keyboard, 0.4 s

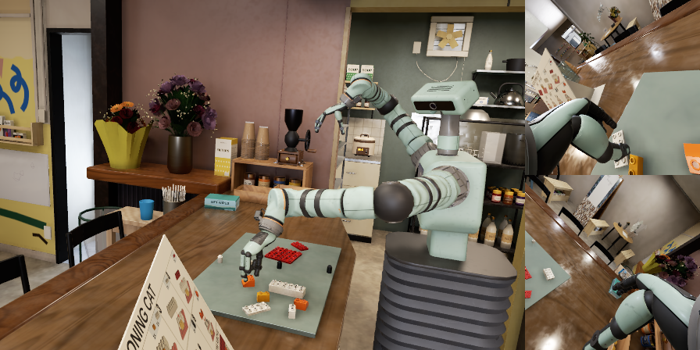R 265 105 1493, 0 100 0, -95 0 30, 81, tips 13 -10 103, 18 89 104, 3 90 105. L -1 442 926, 0 100 0, 62 0 79, 18, tips 13 -18 105, 13 -60 106, 5 -37 62. Base. Camera 526, 1 19 98, 100 -6 0

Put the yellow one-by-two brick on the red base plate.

L> d33 r5 s1 e31 x1
